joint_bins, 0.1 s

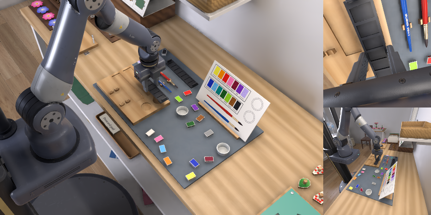R joints -6 41 97 0 41 -85, 478 43 69, 1 0 -100, 100 0 1, 37. Torso joints 512. Base. Camera -35 -754 1056, 37 53 -76, 81 -59 -1

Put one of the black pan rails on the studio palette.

122 128 127 128 129 133 73 128 128 128 128
